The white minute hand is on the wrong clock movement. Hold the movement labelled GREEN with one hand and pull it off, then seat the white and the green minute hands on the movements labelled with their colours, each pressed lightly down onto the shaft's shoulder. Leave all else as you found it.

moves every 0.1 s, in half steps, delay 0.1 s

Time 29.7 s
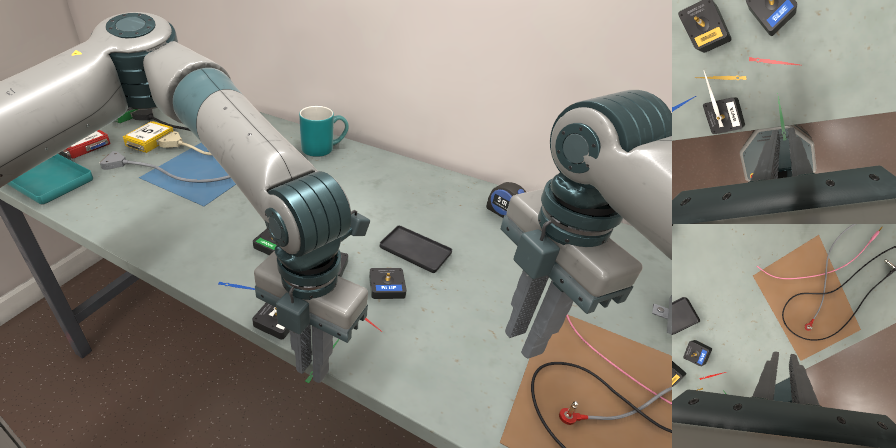C538 R559613337500600500535500406019e587563259 L496638344500600500585500448016e438554404

hold
hold
hold
L497504500500502500500
L497508500
L497510500500502500500
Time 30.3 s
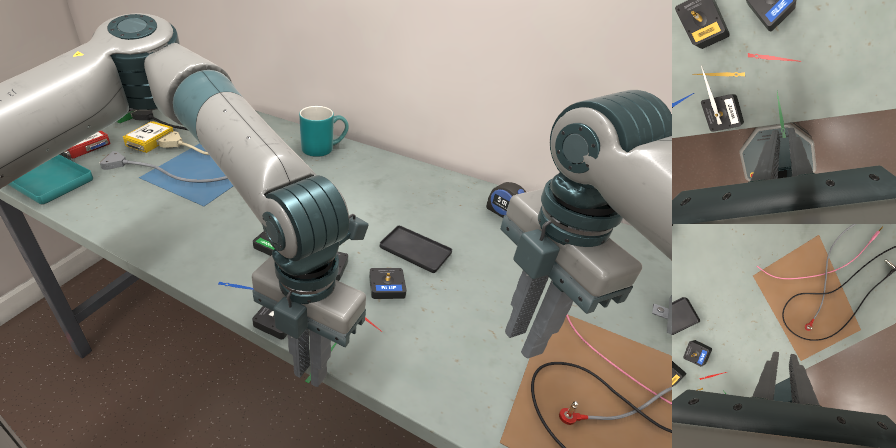C538 R559613338500600500535500406019e587563259 L495639343500600500585500448016e438554404

L498510501
hold
L497502500
hold
L497498500500500500494
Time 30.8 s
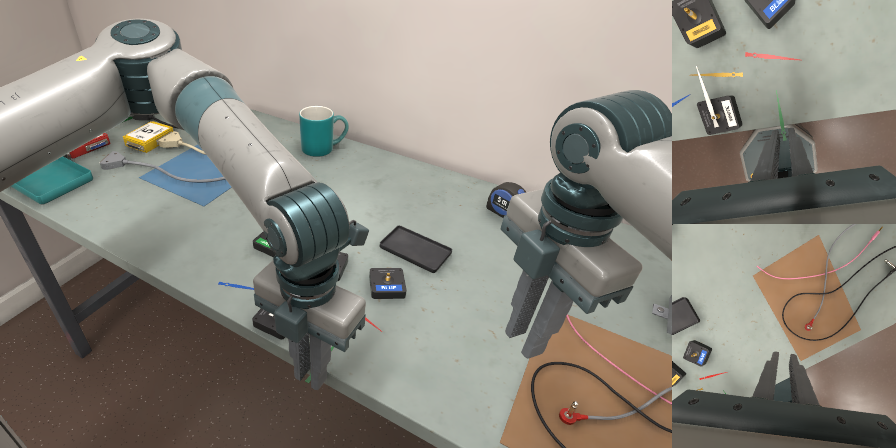C538 R559613337500600500535500406019e587563259 L495641344500600500585500447016e438556404

L497498500
L497498500500500500497
hold
hold
L499498498502500499497
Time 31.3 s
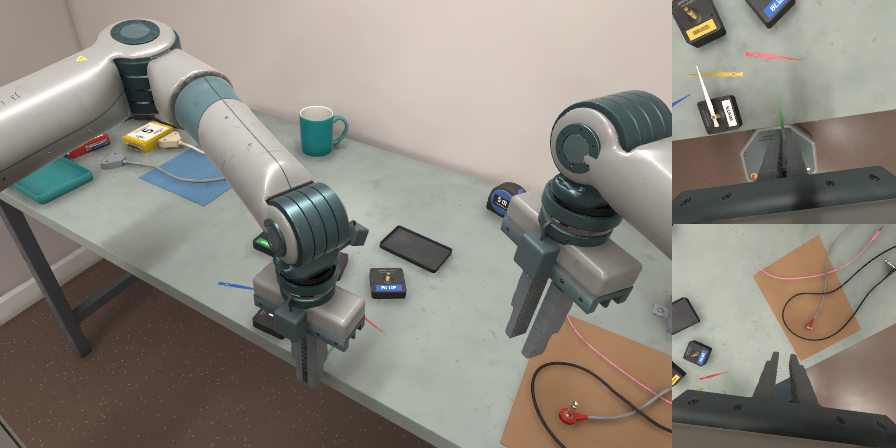C538 R559613337500600500535500406019e587563259 L495641344499600500585500447007e438556404

hold
hold
hold
hold
L497492500
L497484500
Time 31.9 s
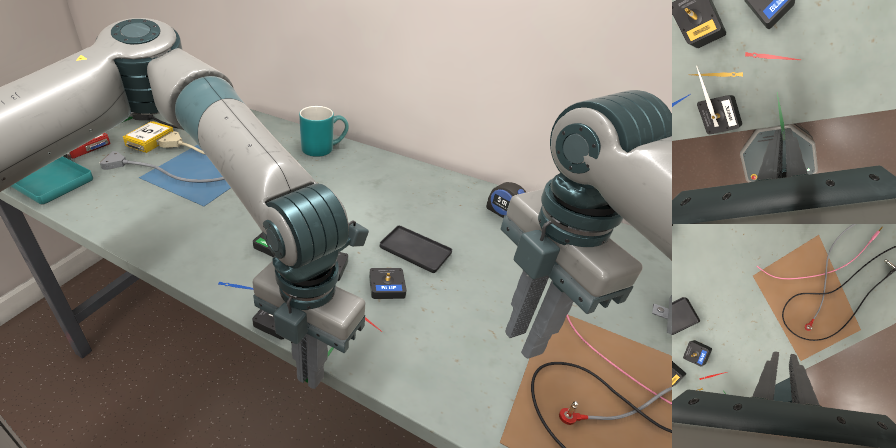C538 R559613337500600500535500406019e587563259 L495641344500600501585500447007e439555404

L497464502
L494450509
L489444528e468468514
L481450552e449474526
L472468583e428482537
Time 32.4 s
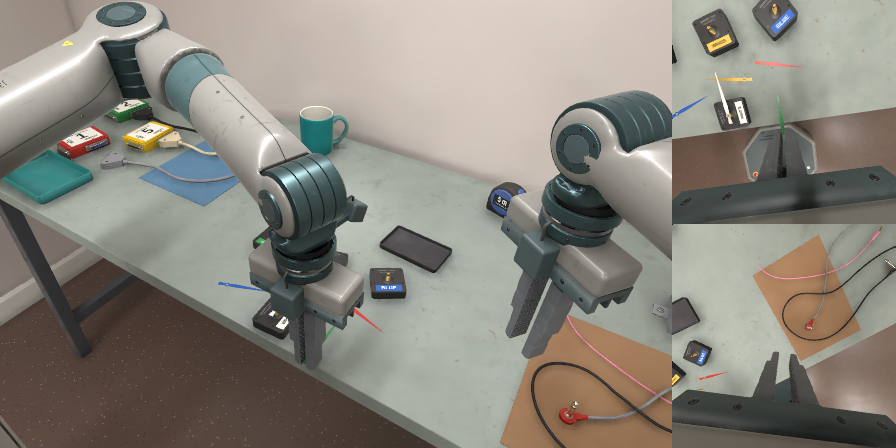C538 R559613337500600500535500406019e587563259 L494632347500600501585500447007e436551404

L465484606
L460492620498500501500
L459496623
L459496623500500500500
L459496623
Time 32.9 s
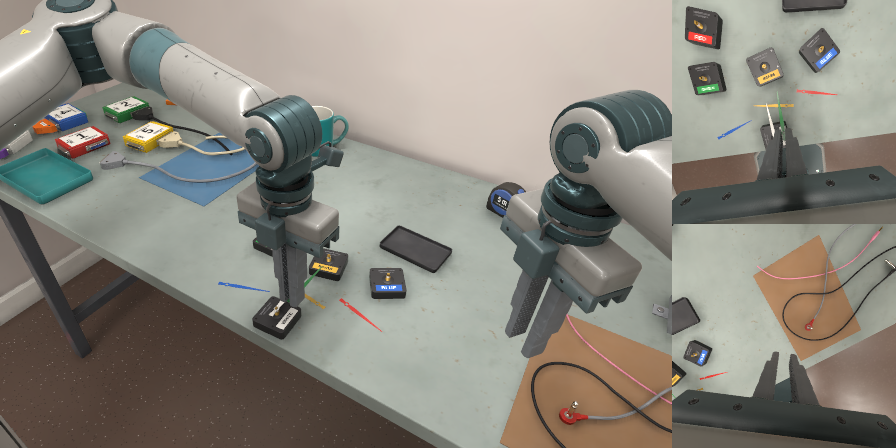C538 R559613338500600500535500406019e587563259 L487629372500600499585500447007e417549414

L458496624
L458496624
L460496620e432510516
L462498613500500500500e441508512
L468506594e456508508
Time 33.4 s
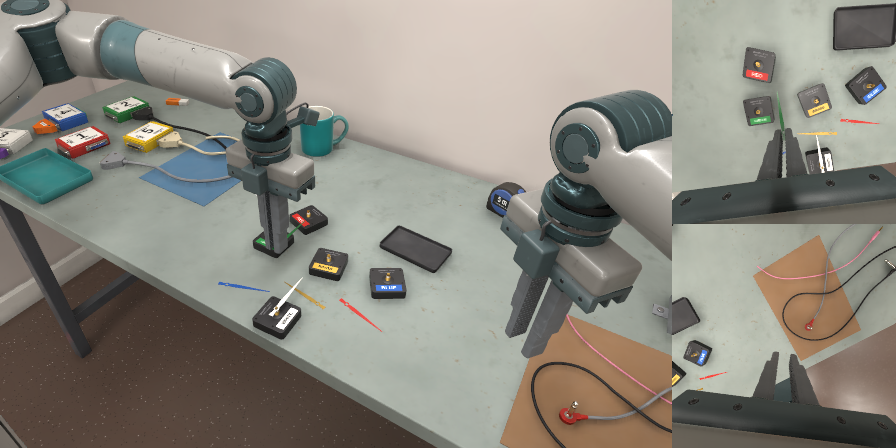C538 R559613338500600500535500406019e587563259 L479628400500600499585500447007e398553420

L476514568e472514506
L486516538
L494514515
hold
hold
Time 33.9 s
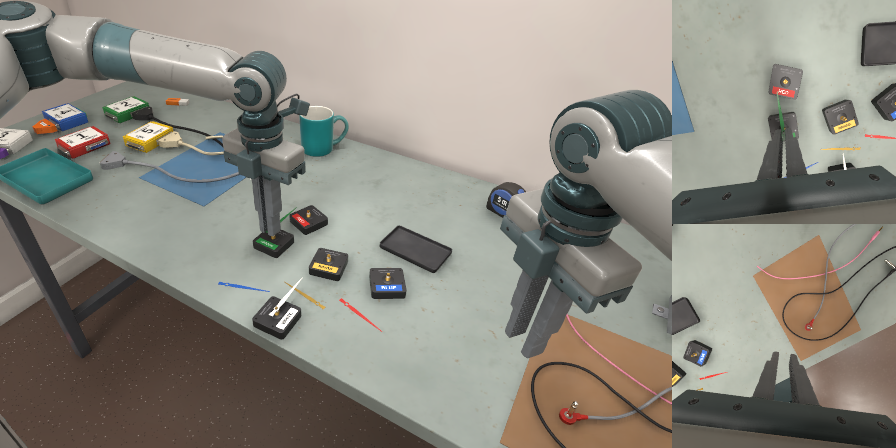C538 R559613338500600500535500406019e587563259 L475632411500600499585500447007e391555421

hold
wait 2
L500504500
L500510500
L497512500
L497508500
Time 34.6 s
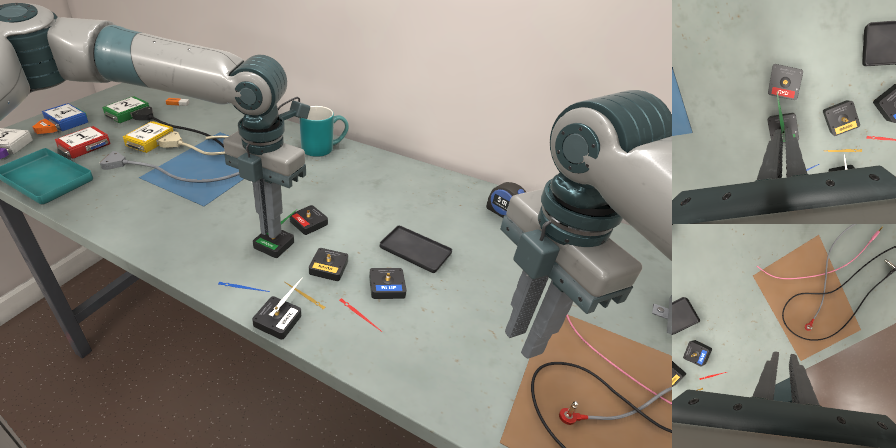C538 R559613337500600500535500406019e587563259 L475633412500600499585500447007e391555421

L497506500
L499504498
L499504498
L499504498
hold
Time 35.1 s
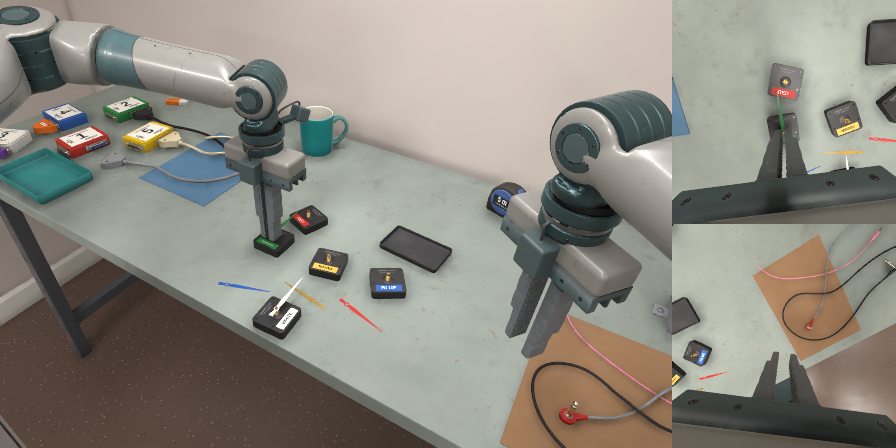C538 R559613337500600500535500406019e587563259 L475634412500600499585500447007e391556422

hold
L497500500
L497498500
L497494500
L497492500
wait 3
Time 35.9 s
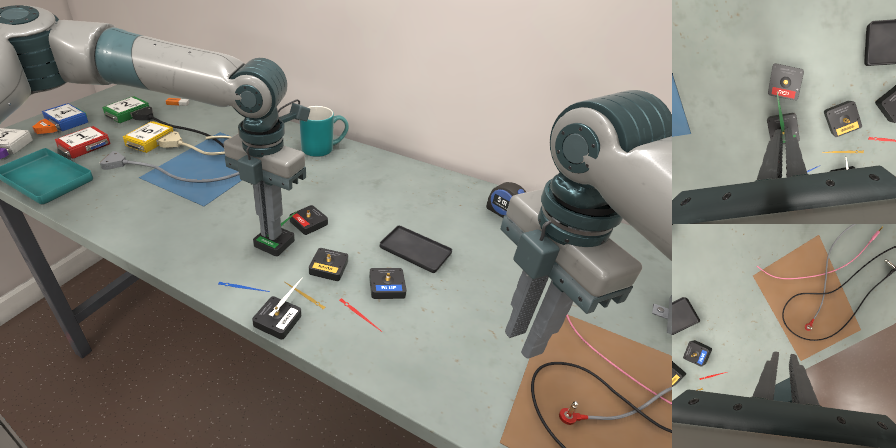C538 R559613337500600500535500406019e587563259 L475634412500600499585500447007e391556422

L499502498
L499506498500500500513
hold
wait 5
L497490500
L496480498
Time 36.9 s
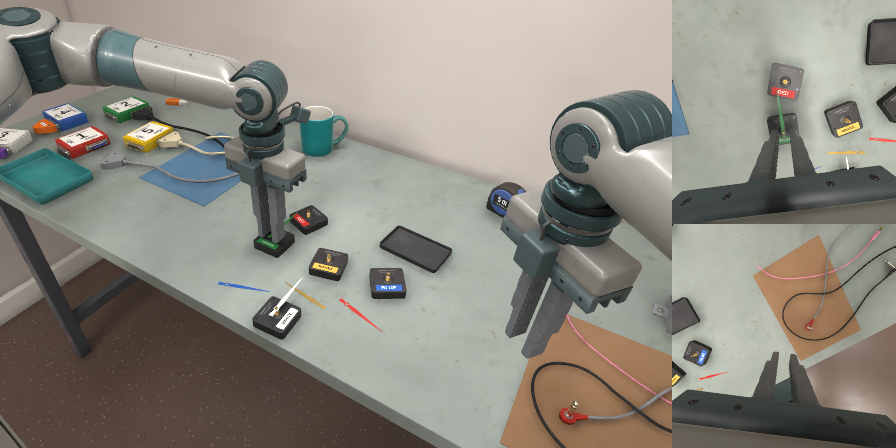C538 R559613338500600500535500406019e587563259 L475635412500600499585500447020e391557422

L493460498
L489442498
L476422498
L460412497e465452494
L448406494e454448492
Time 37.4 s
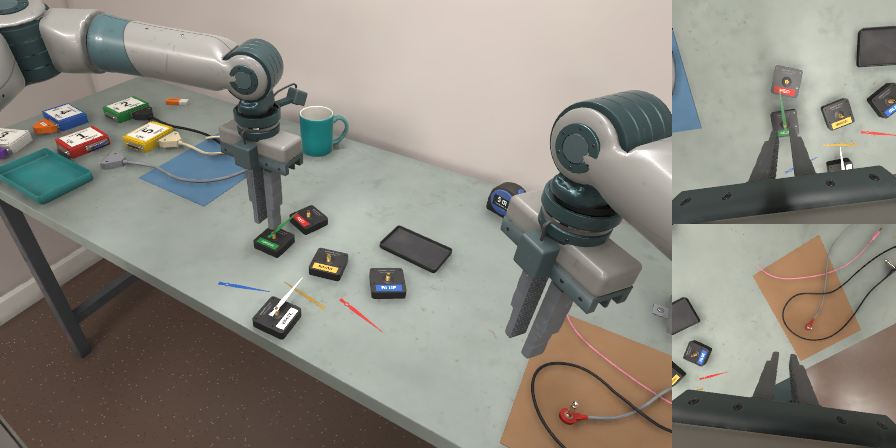C538 R559613338500600500535500406019e587563259 L474625411500600499585500447020e389552421

L445410494
L454428495
L468450497
L483472498
L492488499
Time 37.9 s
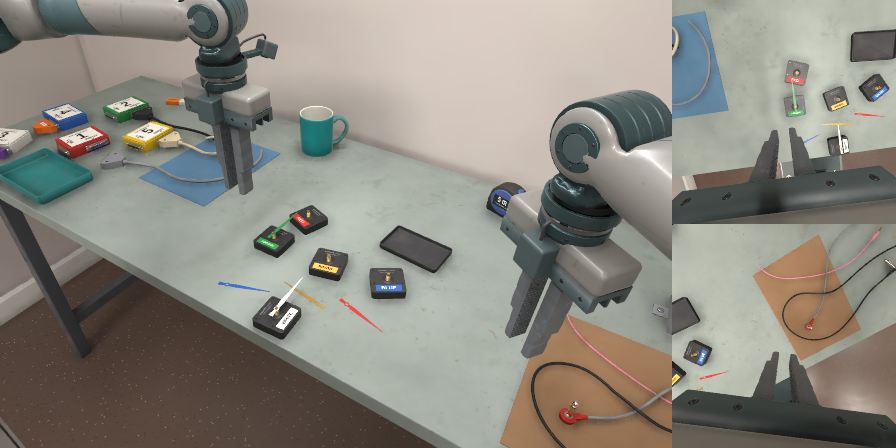C538 R559613337500600500535500406019e587563259 L463607410500600500585499447020e379542419

hold
hold
hold
hold
hold
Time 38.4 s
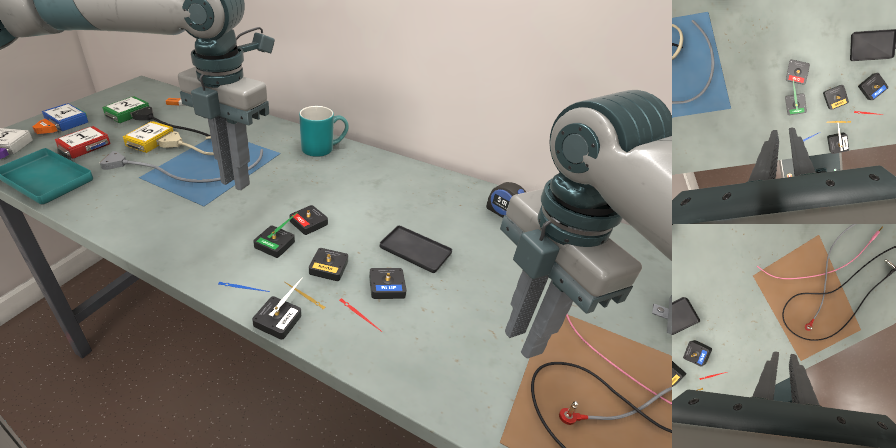C538 R559613338500600500535500406019e587563259 L463606410500600499585500447020e378542419

hold
hold
hold
hold
hold
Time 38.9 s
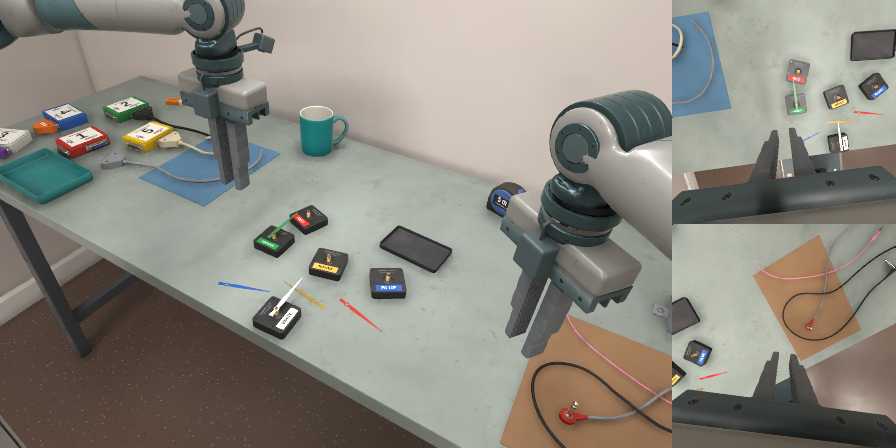C538 R559613338500600500535500406019e587563259 L463606410500600499585500447020e378542419

hold
hold
hold
hold
hold
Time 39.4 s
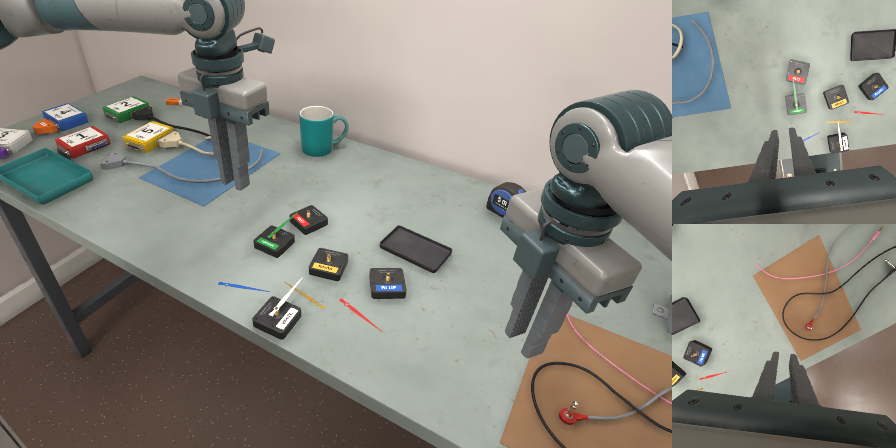C538 R559613338500600500535500406019e587563259 L463606410500600499585500447020e378542419

done
